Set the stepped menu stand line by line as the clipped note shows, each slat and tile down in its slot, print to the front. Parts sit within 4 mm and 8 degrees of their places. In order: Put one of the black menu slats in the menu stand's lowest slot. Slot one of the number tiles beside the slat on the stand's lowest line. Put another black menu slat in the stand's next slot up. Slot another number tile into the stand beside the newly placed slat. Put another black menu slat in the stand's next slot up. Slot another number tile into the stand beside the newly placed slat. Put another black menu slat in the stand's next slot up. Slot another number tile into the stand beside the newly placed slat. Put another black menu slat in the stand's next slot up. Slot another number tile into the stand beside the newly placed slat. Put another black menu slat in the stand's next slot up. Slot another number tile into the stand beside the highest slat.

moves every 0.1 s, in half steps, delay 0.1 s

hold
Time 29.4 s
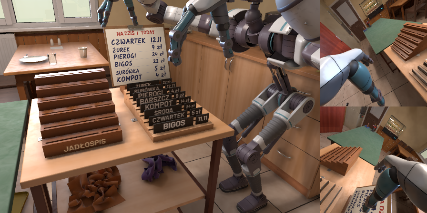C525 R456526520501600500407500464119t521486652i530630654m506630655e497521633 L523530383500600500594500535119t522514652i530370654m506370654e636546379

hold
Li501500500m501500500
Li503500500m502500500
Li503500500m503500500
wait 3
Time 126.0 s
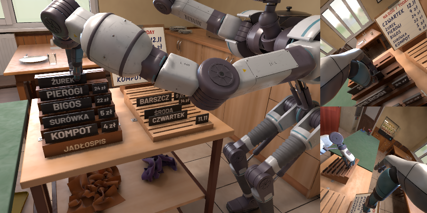C525 R461486508500600500404500471119t521486652i530630654m506630655e510504602 L425563450494599512535514407000t522452653i533432654m510433654e535555398

Lt501490497i499504499m499505498
Lt499500500i500499500m501500500
Lt500501500m501500500
Lm500499500
Lt500500499i500499500
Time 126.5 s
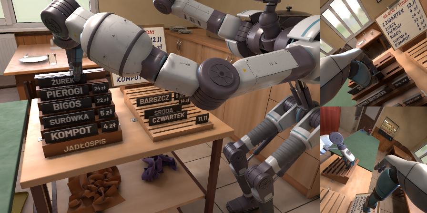C525 R461486508500600500404500471119t521486652i530630654m506630655e510504602 L425563450494599512535513407003t522455653i534431654m510432655e535555398

Lt500501500i500498500m500498500
L499500498t500505500i500494500m500494499
Lt500506500m500493499
Lt500504500
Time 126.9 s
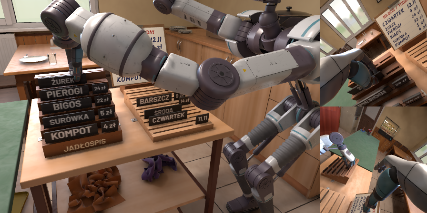C525 R461486508500600500404500471119t521486652i530630654m506630655e510504602 L425563450494599512535513407010t522457653i533427654m510428654e535555398

Lt500501500
L501488502m499497501
L501470502
L521454509m500499501
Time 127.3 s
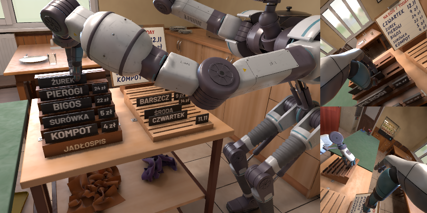C525 R461486508500600500404500471119t521486652i530630654m506630655e510504602 L425562450494599512535514407015t522460653i534425654m509424654e535555398

L549448519m500501500
L578470526e530528450
L594500531502500499500m500501500e540548440
L600526535e546562441
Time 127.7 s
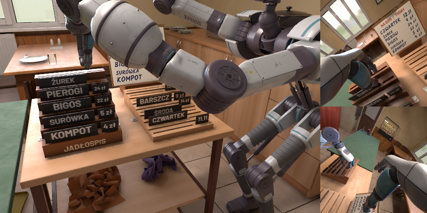C525 R461486508500600499404500471119t521486652i530630654m506630655e510504602 L440554455493599512536513408015t522460653i534424654m509424654e540558389

L601538537e547564448
L599542537503500496500
L601540537503498496500
L601540537
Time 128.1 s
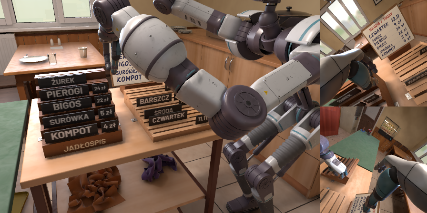C525 R461486508501600499404500471119t521486652i530630654m506630655e510504602 L459561462493599512537514408015t522460653i534424654m509424655e548568380

L601540537504500498500
L601540537
L601542537503500496500e545540469
L601542537e544536472
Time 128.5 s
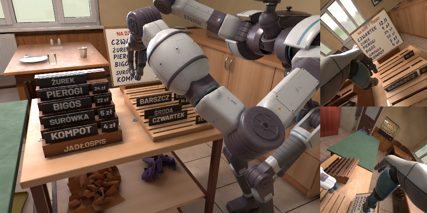C525 R461486508500600499404500471119t521486652i530630654m506630655e510504602 L480569470493599513538515409015t522460653i534424654m509424655e558579373

L601540537e543536475
L599540536504500498500
L596540535
L587536531
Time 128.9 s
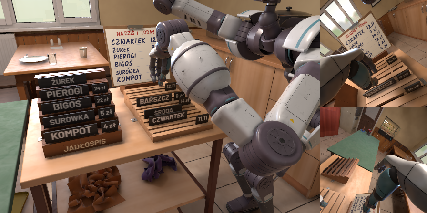C525 R461486508501600499404500471119t521486652i530630654m506630655e510504602 L502578477493599514538516409015t522460653i534424654m509424655e567587367

L576534527501500497500
L562532523
L551530518
L533526512
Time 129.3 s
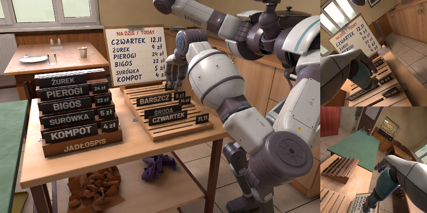C525 R461486508500600499404500471119t521486652i530630654m506630655e510504602 L517585483494599514539516409015t522460653i534424654m509424655e574593365

L517524507
L506518503
L502514499
L500508500
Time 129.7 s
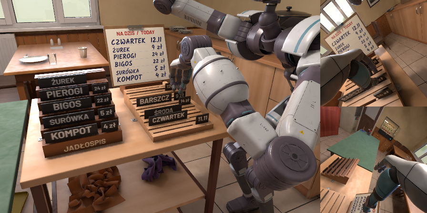C525 R461486508500600500404500471119t521486652i530630654m506630655e510504602 L521589484494599514539516409015t522460653i534424654m509424655e577596365

hold
hold
Li500499500
L501508497t500497500i500503500m500504500
L501514497t500496500i500504500m500505500
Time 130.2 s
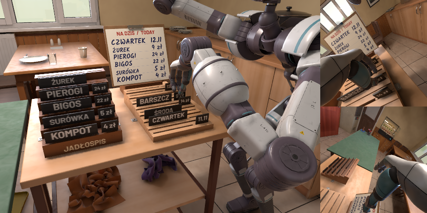C525 R461486508500600500404500471119t521486652i530630654m506630655e510504602 L521590484494599514539516409015t522460653i534424654m509424655e577597365

L502514499t500496500i500504500m500505500
Lt500496500i500504500m500505500
L500502500t500496500i500504500m500505500
Lt500496500i500505500m500505500
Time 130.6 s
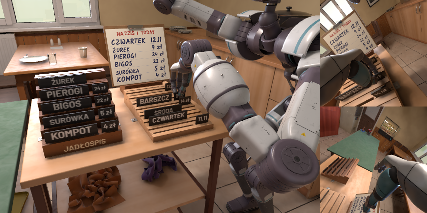C525 R461486508500600500404500471119t521486652i530630654m506630655e510504602 L521592484494599515539516409004t522455653i534429655m509431655e579598364

Lt500501500i500505500m500500499
Lt500496498i500501499m500503498
L500500500t501486496i499504498m499507497
L500492500t502478492i498507496m499511495
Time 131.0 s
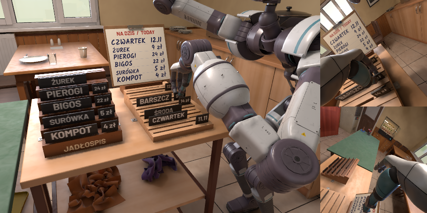C525 R461486508500600500404500471119t521486652i530630654m506630655e510504602 L521592484494599514539516409002t522455653i534432654m509432654e579598364

L500476500t502476491i498510496m499511494
L497458499m499512494
L489432497
L476414493
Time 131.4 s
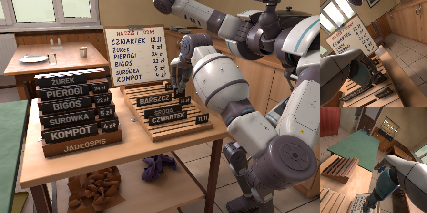C525 R461486508500600500404500471119t521486652i530630654m506630655e510504602 L520584483494599514539516409000t522453653i534433654m509433654e574593365

L454412486499500503500i497510496
L434424479497500504500
L417442472496500505500
L406460469497500506500
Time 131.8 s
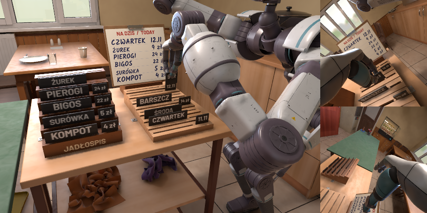C525 R461486508500600500404500471119t521486652i530630654m506630655e510504602 L509568480492599513538515409000t522453653i533432654m509433654e567585366

L401472467495500507500e471468513
L400476465495498507500e473466512
L399478463496498509500
L399480463496500509500
